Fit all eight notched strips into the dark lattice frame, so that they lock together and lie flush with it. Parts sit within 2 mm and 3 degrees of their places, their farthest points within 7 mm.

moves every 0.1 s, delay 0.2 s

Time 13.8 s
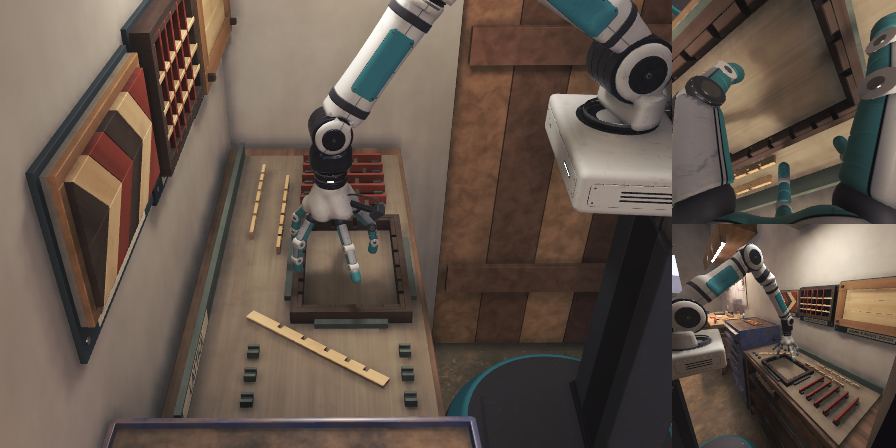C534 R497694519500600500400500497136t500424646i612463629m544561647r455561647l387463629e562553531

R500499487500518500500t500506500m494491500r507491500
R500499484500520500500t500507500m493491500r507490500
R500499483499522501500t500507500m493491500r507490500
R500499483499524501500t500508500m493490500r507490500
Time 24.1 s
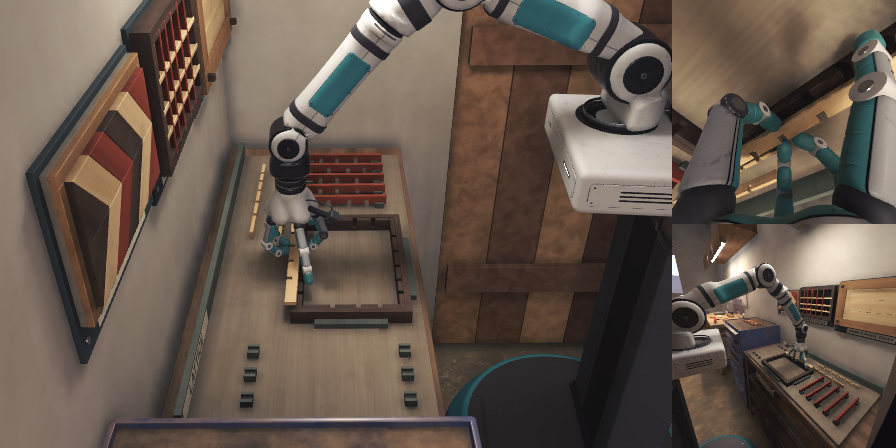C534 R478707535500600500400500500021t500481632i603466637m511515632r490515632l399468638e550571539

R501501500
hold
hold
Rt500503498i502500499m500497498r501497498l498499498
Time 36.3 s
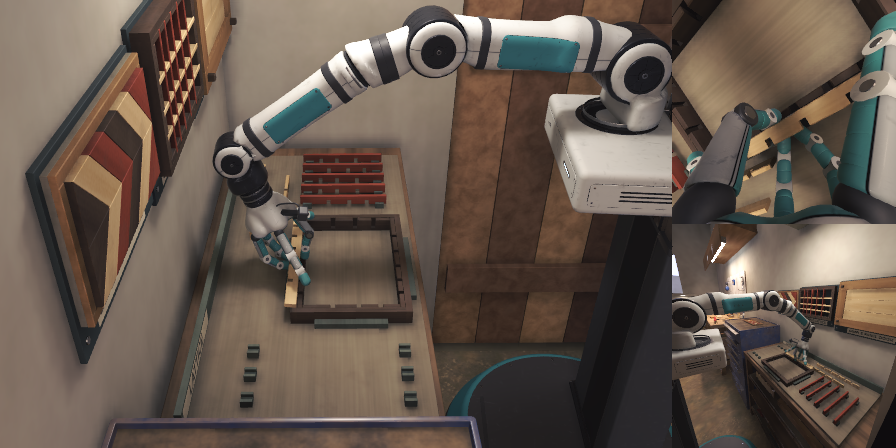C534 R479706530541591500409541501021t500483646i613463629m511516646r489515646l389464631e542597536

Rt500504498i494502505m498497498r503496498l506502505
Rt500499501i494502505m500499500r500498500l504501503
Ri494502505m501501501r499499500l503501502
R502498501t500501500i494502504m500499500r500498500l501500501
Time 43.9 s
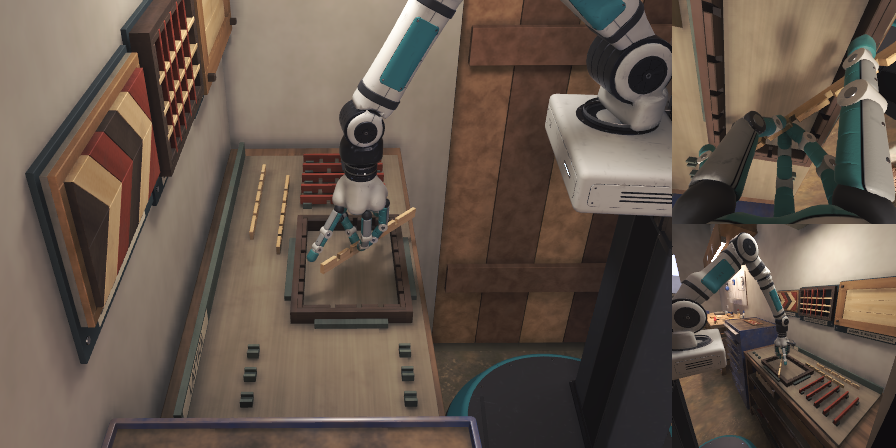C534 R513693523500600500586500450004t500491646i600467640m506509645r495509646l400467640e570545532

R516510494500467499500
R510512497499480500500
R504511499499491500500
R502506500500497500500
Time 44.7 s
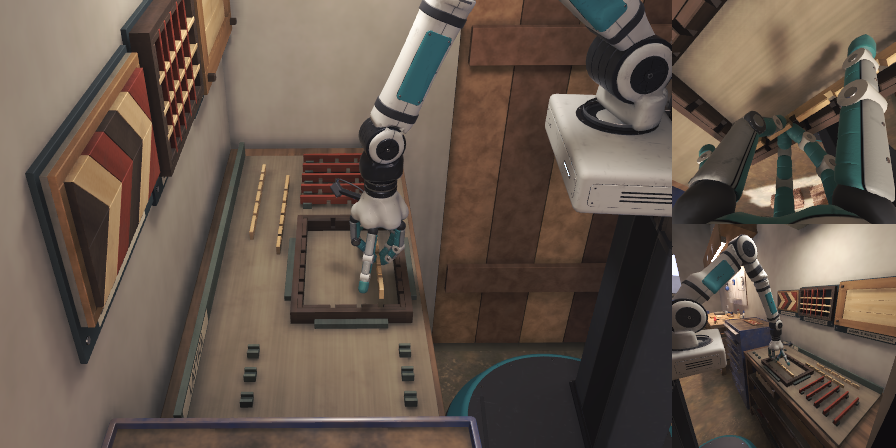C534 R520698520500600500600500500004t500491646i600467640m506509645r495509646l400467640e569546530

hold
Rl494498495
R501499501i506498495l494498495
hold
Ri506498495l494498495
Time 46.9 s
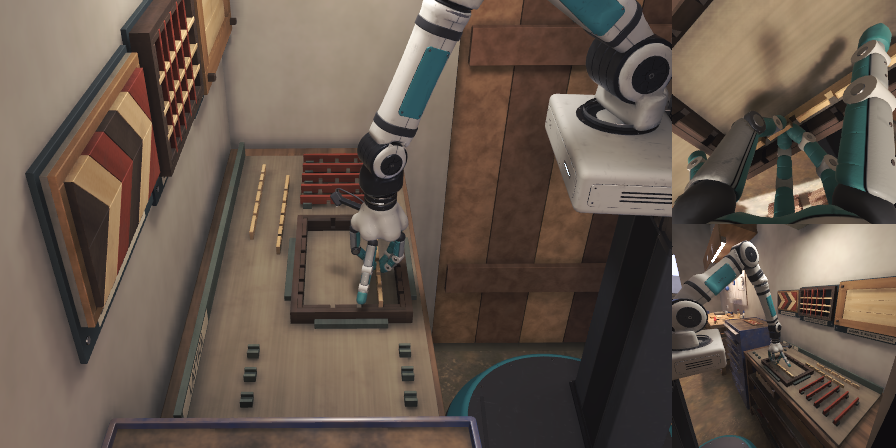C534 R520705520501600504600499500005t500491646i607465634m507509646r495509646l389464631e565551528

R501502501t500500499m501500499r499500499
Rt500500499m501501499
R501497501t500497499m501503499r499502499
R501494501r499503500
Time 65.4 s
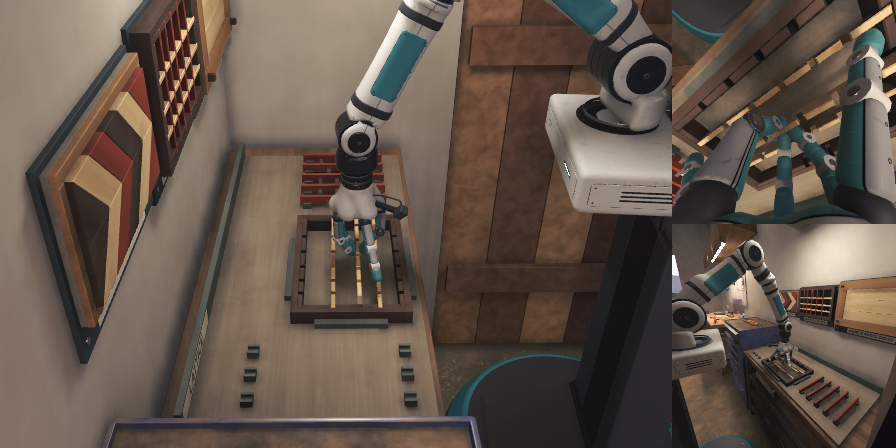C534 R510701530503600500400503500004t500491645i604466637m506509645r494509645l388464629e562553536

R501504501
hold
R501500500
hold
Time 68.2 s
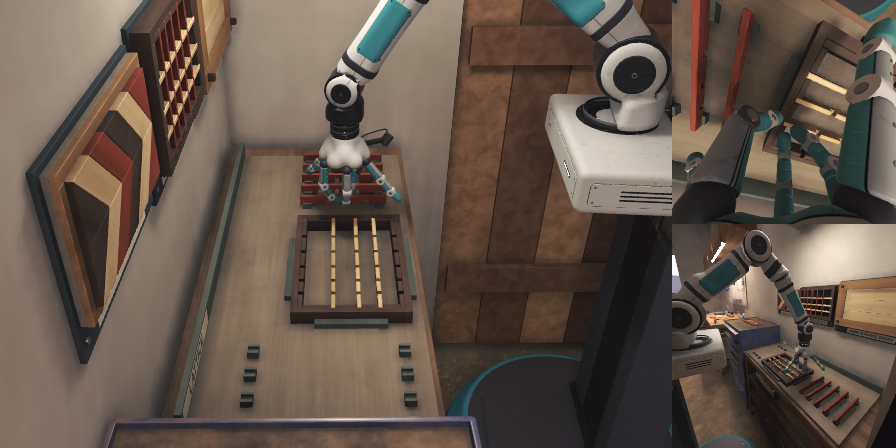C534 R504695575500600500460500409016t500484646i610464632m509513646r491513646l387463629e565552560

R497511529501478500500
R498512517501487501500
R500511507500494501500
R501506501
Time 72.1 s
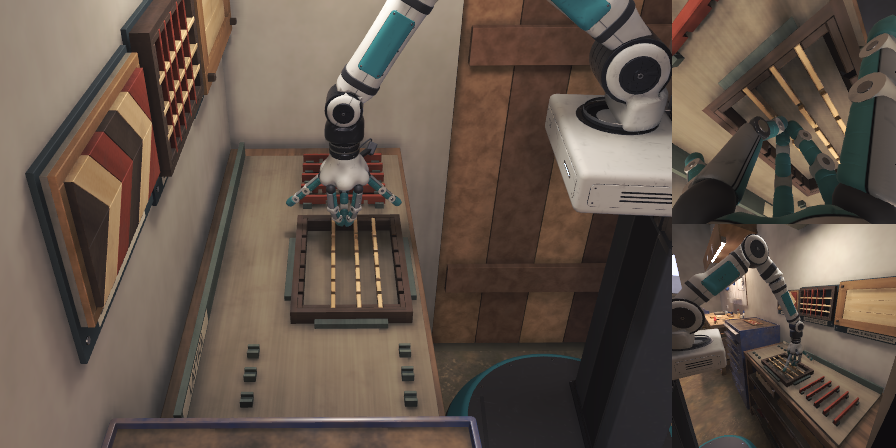C534 R504697551500600501500501400000t500494648i612464630m506506651r493506651l387464629e563552547

Rt500523483i493502506m482479484r517480484l507502506
R501499501t500517488i494502505m485483488r514484488l506502505
R501495503t500512491i498501502m489488490r511489490l502501501
R501491505t500498497i503499497m497499495r502501497l496499497
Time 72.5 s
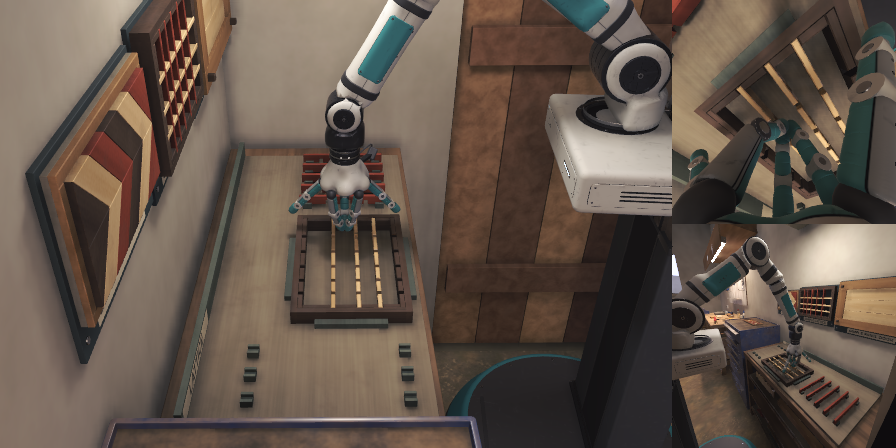C534 R504698550500600500500500400000t500497645i606466635m506505650r494505649l394465635e563552546

R500490515t500487500i506498495m504509498r495511500l492498493
R499492528t500486501i507497493m504510498r495511499l492497493
R498495542i508497493m504510499r497509499
R497498552i504499496m503506500
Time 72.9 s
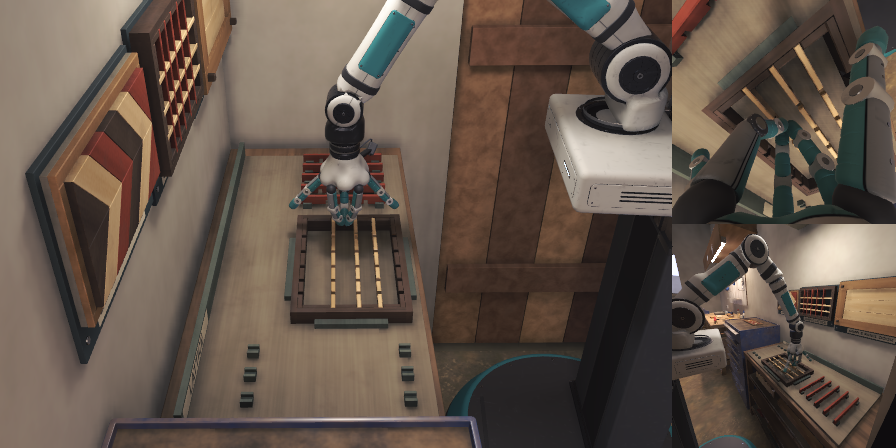C534 R504695554500600500500500400005t500490644i607466635m507507648r492508648l390465632e564550550

R497501556t500499500i504499496r500501499
R498502556i504499497m501500500
R498507548t500501500i502499498
R498512537i503499497m500499499
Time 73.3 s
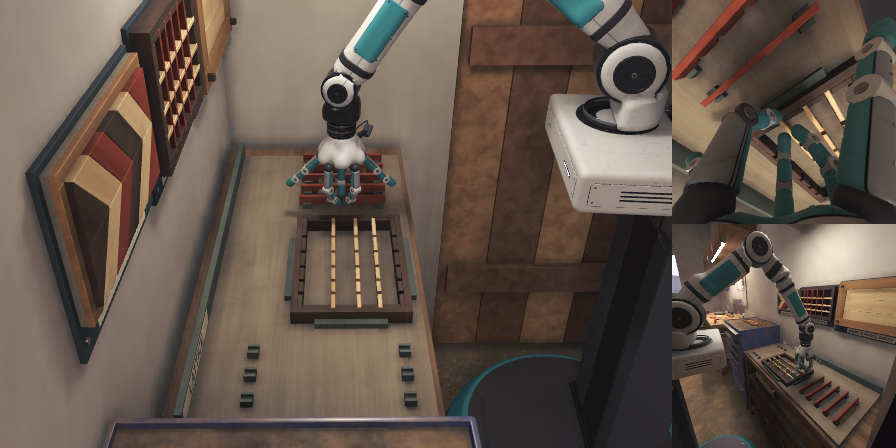C534 R503695576500600500500500400020t500482646i609465632m510515647r490515647l388463630e564553561

R499513522r500499500
R501511510
R501507502m500499500
hold
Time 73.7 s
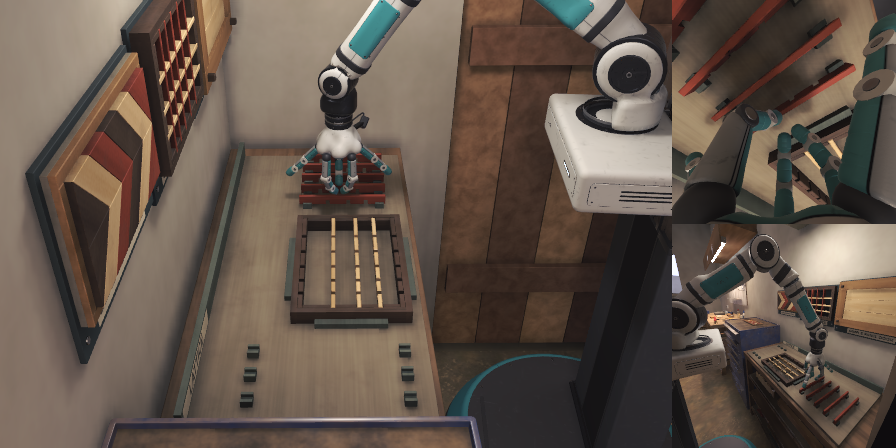C534 R502700590500600500500500400019t500483646i612464629m510514647r490514647l388463630e562558568

hold
R501499500500501500500
hold
hold
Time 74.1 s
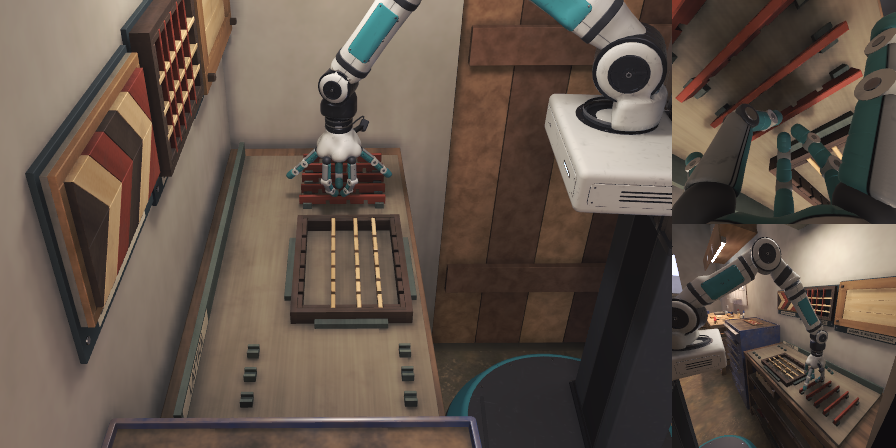C534 R502701590500600500500500400018t500483646i613463629m510513647r490514647l388463630e562559568

R500499500
R499500500
R499501500
R500502500
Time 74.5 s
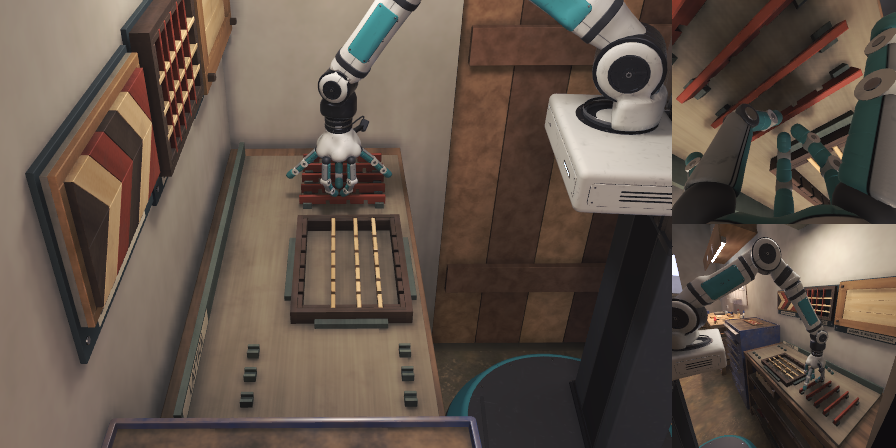C534 R501702590500600500499500400018t500483646i613463629m510513647r490514647l388463630e561559568

R501505500
R501508500
R501508500
R501505500
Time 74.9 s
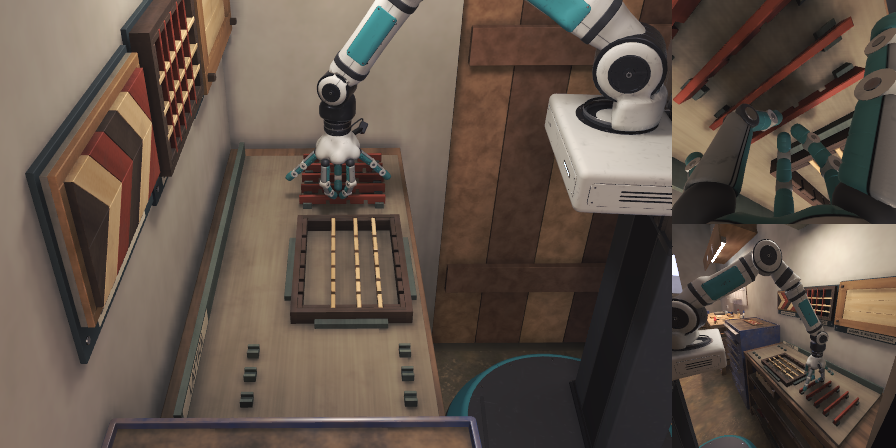C534 R501704590500600500499500400018t500483646i613463629m510513647r490514647l388463630e560561568

R501502500
hold
hold
R501500500m499499500r501499500
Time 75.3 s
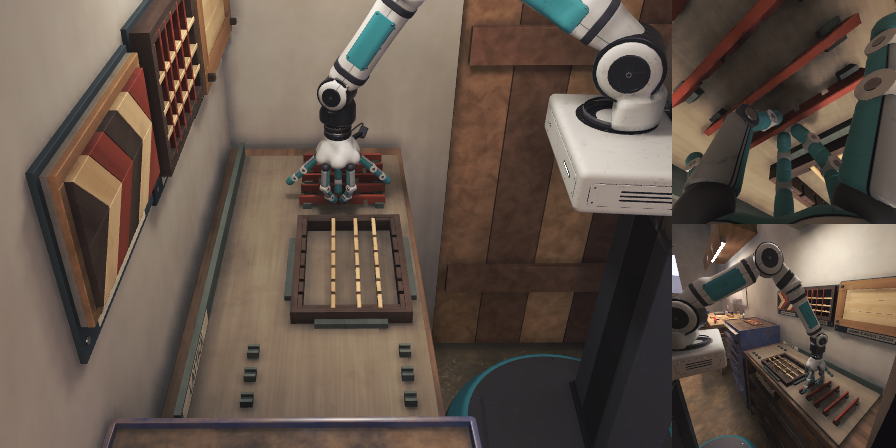C534 R501706590500600500499500400018t500483646i613463629m510513647r490514647l388463630e560562568

R501501500t500504501m497497500r503496500
Rm497496500
Rt500505500m497496500r503495500
Rt500506500m497496500r503495500
Rt500506500m496495500r504495500
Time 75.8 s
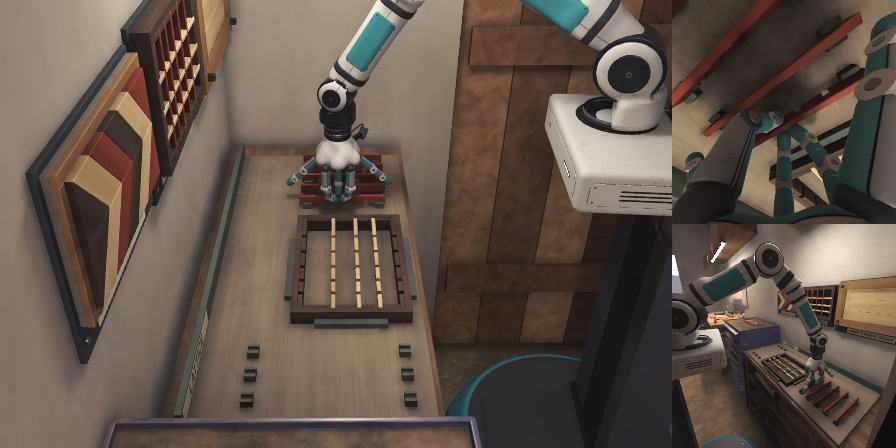C534 R501706590500600500499500400010t500487647i613463629m508510647r492510647l388463630e559562568

Rt500501499m499499499r502498499
R501499500t500512492i497501502m493490492r508490492l501500501
R501494500t500522483i494502505m487483484r513482484l503501503
R501485499t500529476i494502505m483478479r516478478l506502506
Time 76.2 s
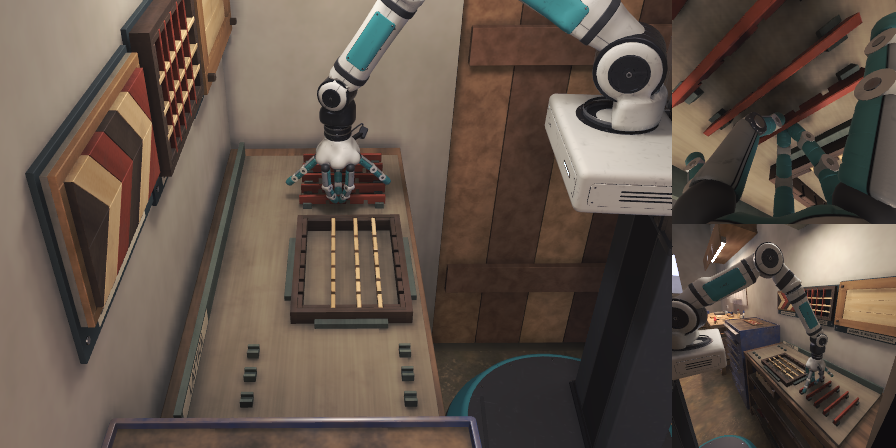C534 R501706590500600500499500400006t500488647i612464630m507509647r494508648l388463630e559562568

R502475493t500528477i494502505m484479481r516479480l508503506
R502470482t500528479i494502505r516478481l507503506
R503476464i494502505r515478481l506502505
R505485448t500527479i494502504l506502504
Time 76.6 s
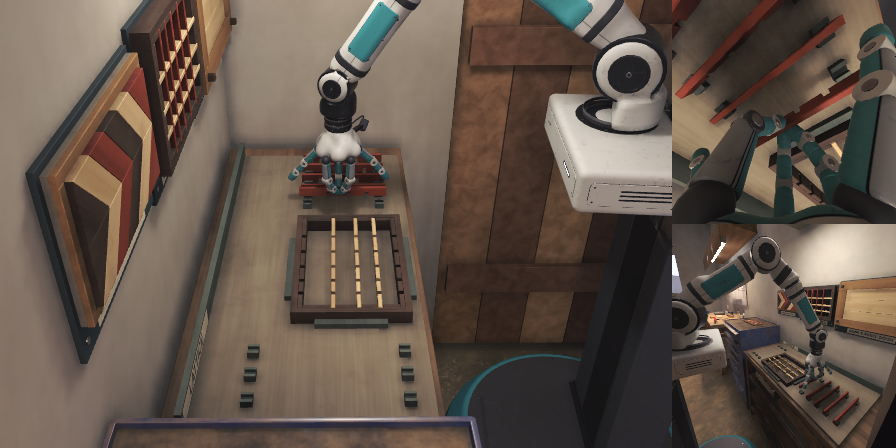C534 R501697586500600500499500400003t500490645i605466635m506508646r495508646l396466636e563556565

R506494439i494502504r516478480l504501503
R506499439i493502504m485479482
R506505448i493502504l503501502
R505509460i493502504l501500500
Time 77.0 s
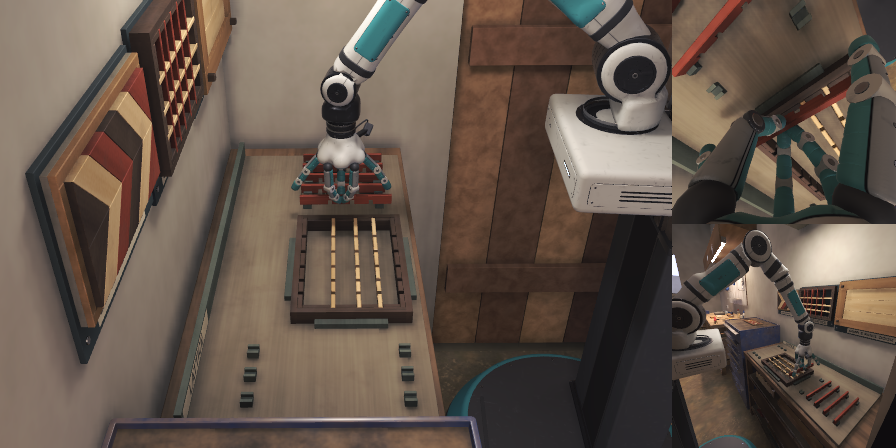C534 R503694562500600501499501400004t500490646i598468640m506508646r494508646l400467640e565550552

R503512477i494502503
R501511490i495502502r515477480l501500500
R501507498l504501502
Rl505502503
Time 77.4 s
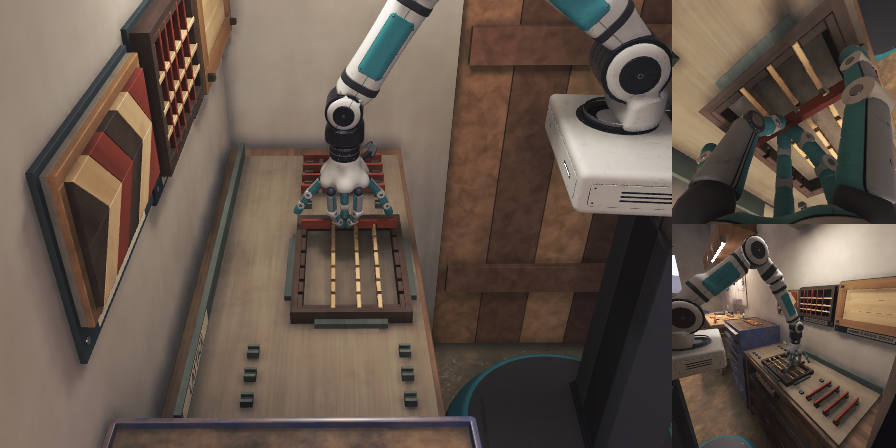C534 R504699550500600500499500400004t500490646i591471644m506508646r495508646l402468641e562552547

Rl505502503
hold
hold
R501502500499500501500
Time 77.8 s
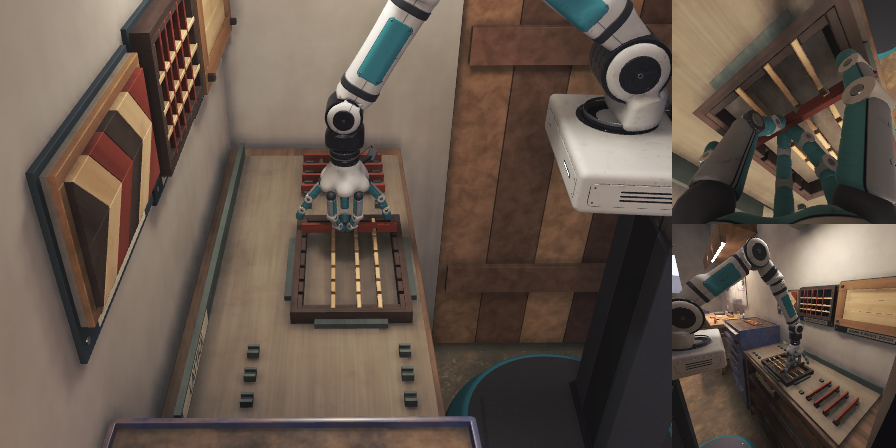C534 R504699550500600500499500400004t500490646i589471645m506508646r494508646l407470644e562552547

R501506500498499501500
R501506500
R501505500499500500500
R501504500
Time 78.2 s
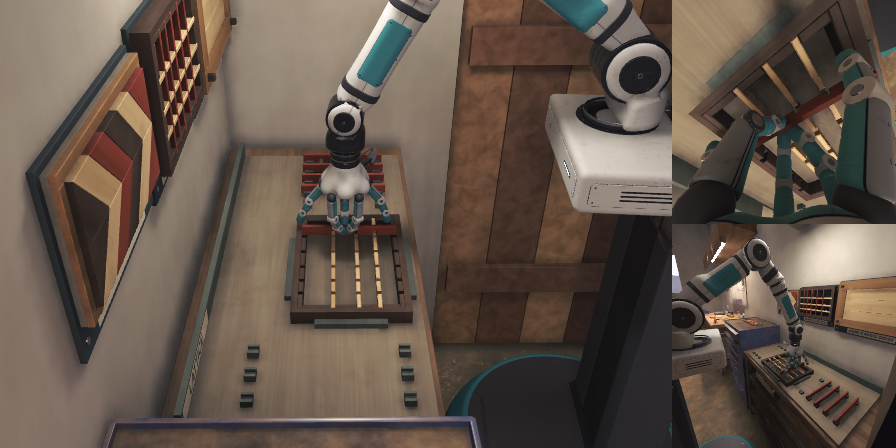C534 R504701550500600498500498400004t500490646i589471645m506508646r494508646l408470644e561554547

R501504501
hold
R501501501
hold
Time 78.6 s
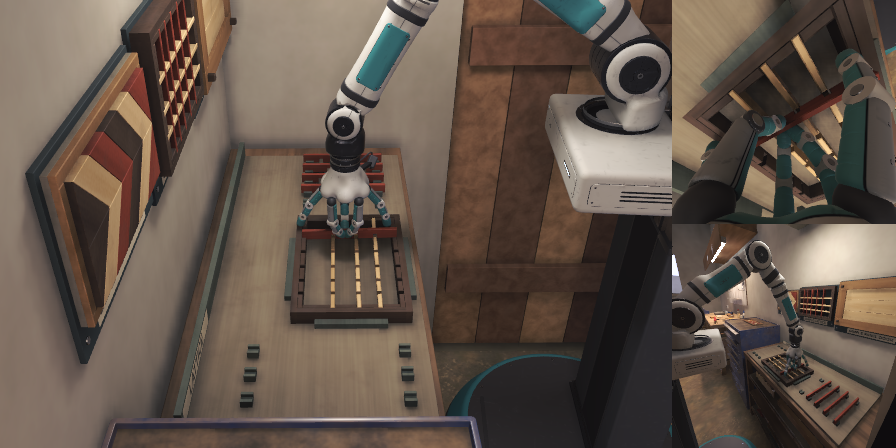C534 R504703550500600498500498400004t500490646i589471645m506508646r494508646l408470644e560555547

Rm486479483r516477479l501500500
hold
hold
R501500501t500523483m488482486r514480483l502501501
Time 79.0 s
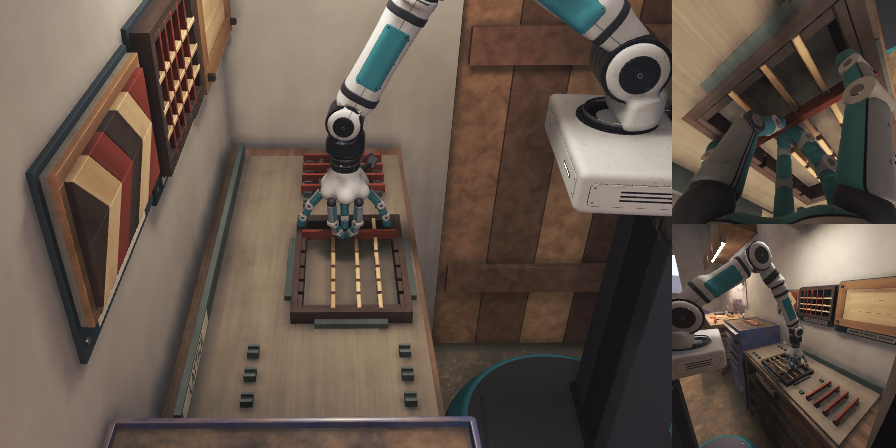C534 R504703550500600498500498400004t500490646i589471645m506508646r494508646l409470644e560555547

R500502501t500510494m495492495r506491494l501500500
Rt500499500m500501500r500501500l499500500
R500502500l499500500
Rm500501500r499501500
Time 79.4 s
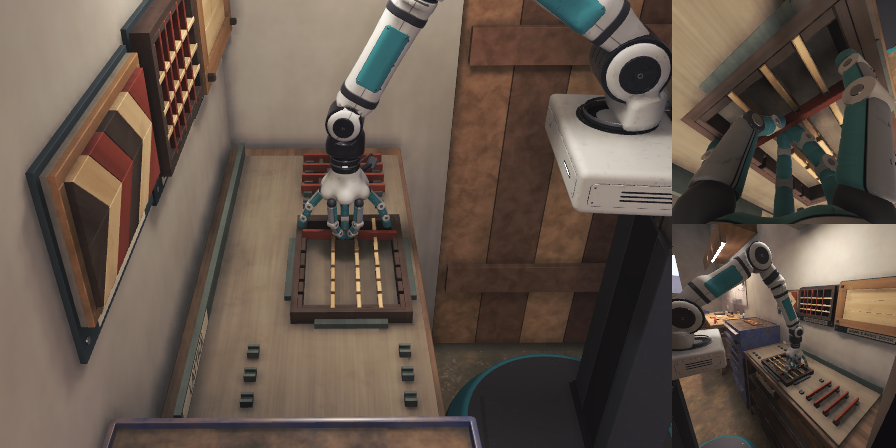C534 R504704550500600498500498400005t500489646i589471645m507508647r494508647l410471645e560555547

R501500501t500500499m500500499
R501497501t500498499i503499499m501502499r499502499l498499499
R502495500t500496499m502503499r498503499
R502492500
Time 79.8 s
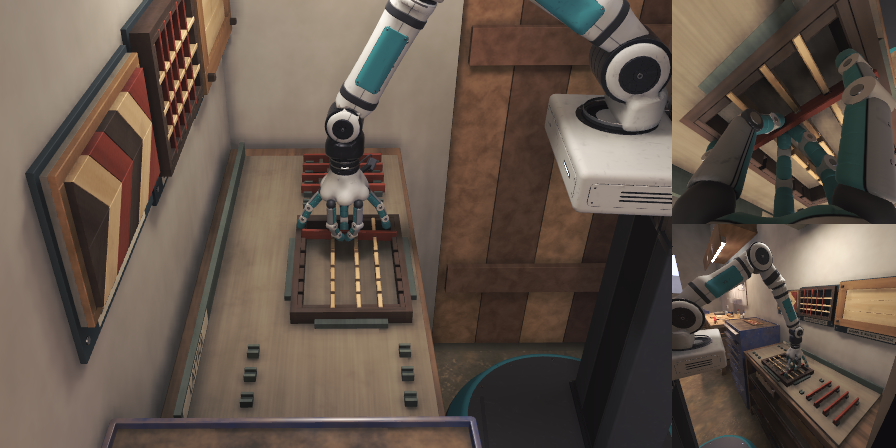C534 R504704550500600498500498400009t500487646i589471645m508510647r493510647l408470644e560556547

R503489501t500498500i506498497l494498496
R513488504501500500500t500500501i512496492l489497493
R525490506503500500500t500500501i515495490l488496492
R532495507505500500500i515495490l488496491
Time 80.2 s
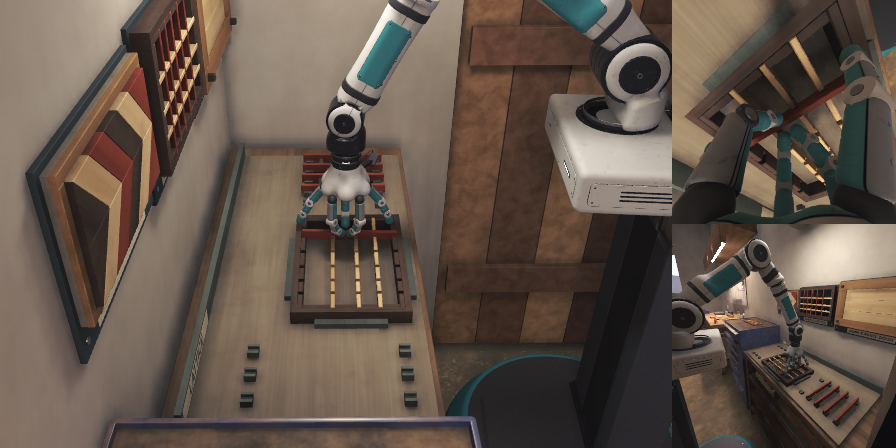C534 R506700550500600499500499400016t500484646i596469642m509512646r491513646l403468641e562552547

R532498506507500500500i511496492l490497492
R524500505506500500500l493498494
R515501503504500500500i503499497l495498496
R507503502
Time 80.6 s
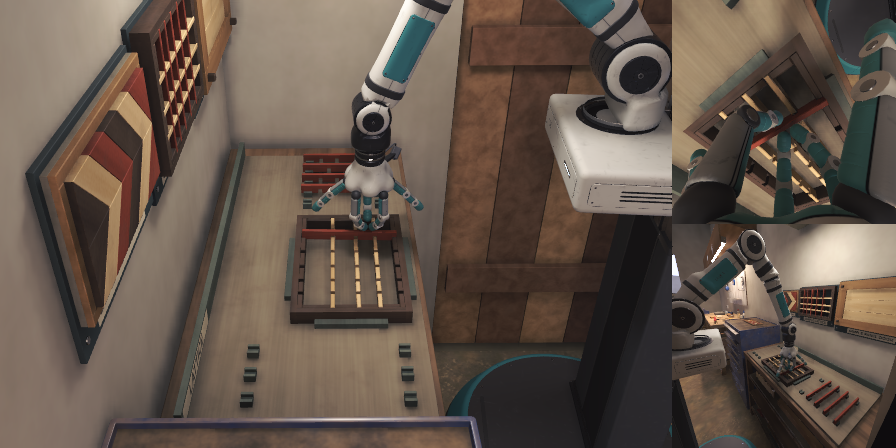C534 R518699553499600507500507400016t500484646i611464631m509513646r491513646l390464632e567547546

R503504501r499501500
R501505501i503499497
R501507500i503499498
R502509500m500501501r499501501
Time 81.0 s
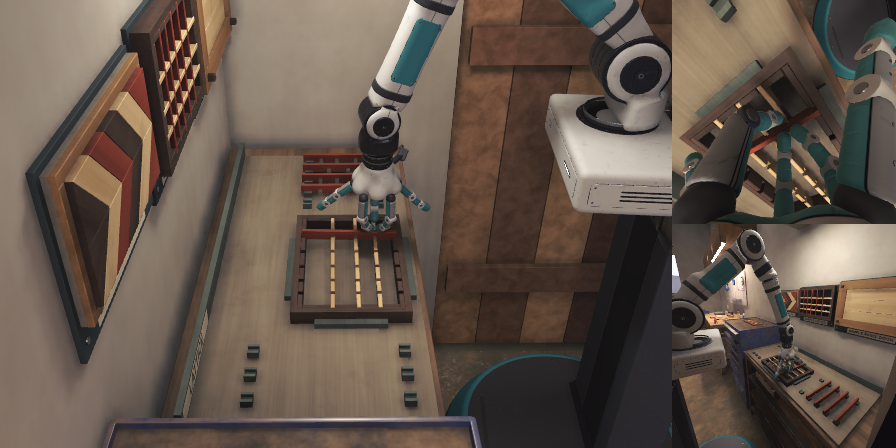C534 R520701553500600508500508400016t500484646i610464632m509512646r491513646l387463629e567547546

R501509500
R502509501
R501510501i501500499m501503502r498504503
R501509502m501504503r498506504
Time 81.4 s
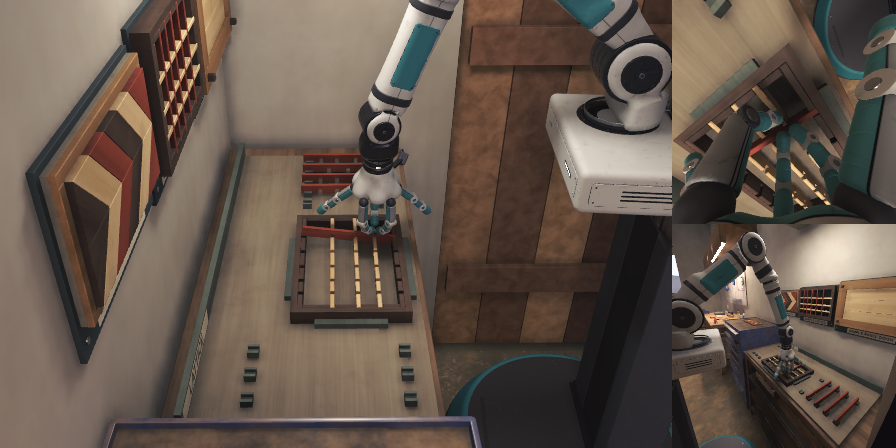C534 R520703552499600508500508400012t500484646i612464630m509510644r492509644l387463629e565549545

Rm502506504r497508505
Rr496509506
Rm503506504r496508505
Rm503507504r495509505
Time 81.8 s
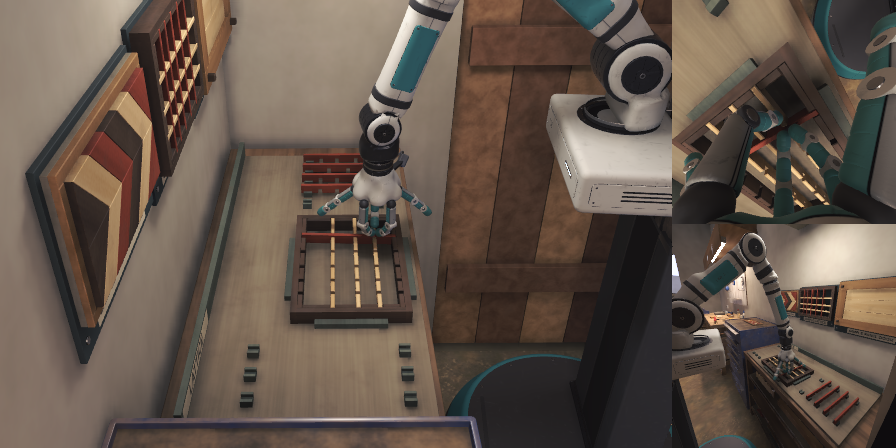C534 R520704553499600508500508400012t500484646i613464629m508511645r492511645l387463629e565550546

R502501501m504507504r495509505
R501497501m504507505r494509506
R500493501m505507504r494509505
R497489501
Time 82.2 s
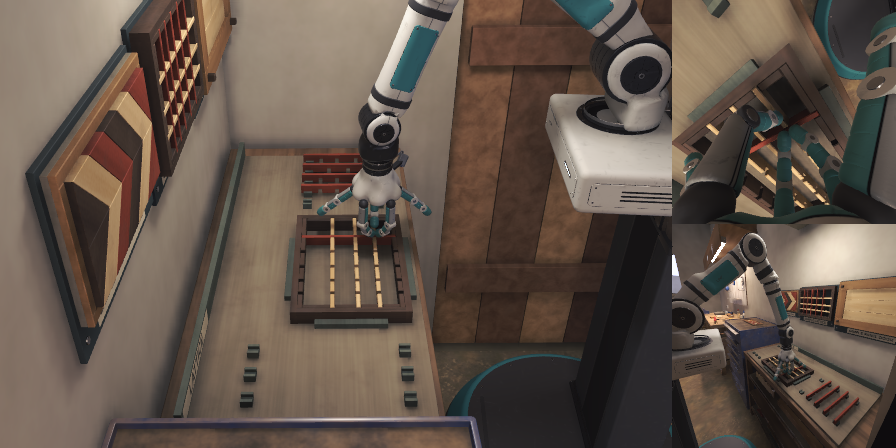C534 R520703553500600508500508400017t500484646i613464629m509514647r491514647l387463629e565549546

R482490501m500499499r499501500
R466493501m498496497r502495497
R457497501m498495497r503494496
R459499501r503495497
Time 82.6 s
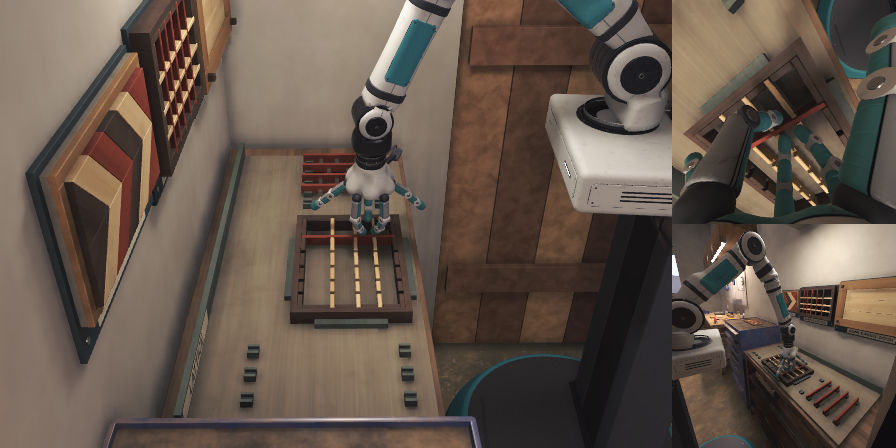C534 R512700553500600508500508400023t500484646i613464629m511517648r487519649l387463629e564550545

R470500501
R482500501m499499500
R493501501
R499503501
